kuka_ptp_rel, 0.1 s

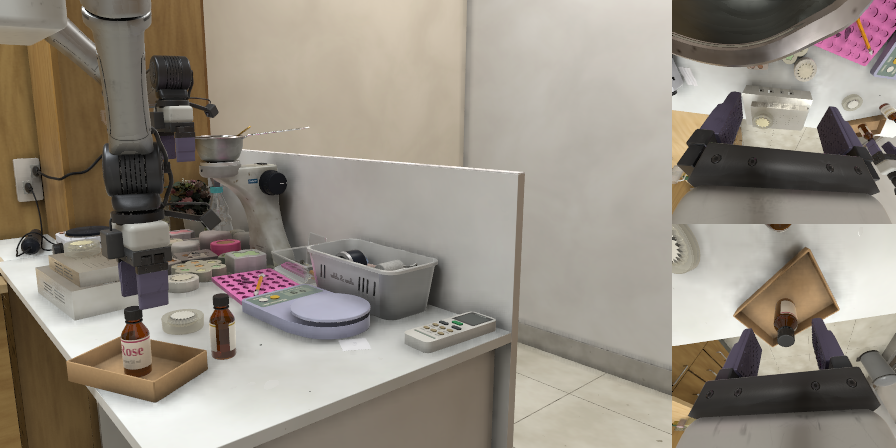R joints -31 81 -50 112 17 -31 70, 72 -474 121, 0 0 -100, 0 -100 0, 64. L joints 50 13 -89 113 50 -98 97, 308 -40 279, 0 0 -100, 0 -100 0, 94. Torso joints 562. Camera -187 -1260 364, 60 78 -19, 79 -61 -2

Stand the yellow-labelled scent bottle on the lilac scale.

R: PTP_REL {A1 3.37, A2 -0.23, A3 -0.03, A4 -0.89, A5 5.95, A6 -1.05, A7 -5.35}
L: PTP_REL {A1 -0.01, A2 -0.09, A3 0.00, A4 -0.08, A5 -0.01, A6 0.03, A7 0.00}
